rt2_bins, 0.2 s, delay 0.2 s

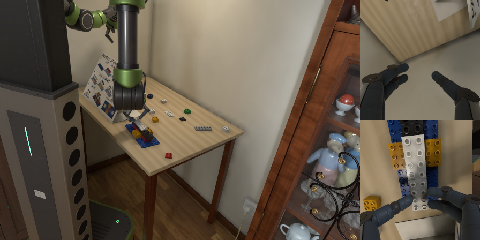R 336 -150 53, -1 -1 -100, -75 66 0, 23, tips 0 -21 129, 12 20 130, -12 20 130. L 782 206 328, 37 1 -93, -35 93 -13, 44, tips 0 31 145, 12 -30 147, -12 -30 147. Base. Camera -706 -623 698, 85 20 -48, 28 -95 11

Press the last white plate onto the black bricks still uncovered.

0 128 128 136 128 128 128 204 128 128 128 128 128 128 128 128 128 128 128 128 128 128 128 165 128 128 128 128 128 128 128 128 128 128 128 128
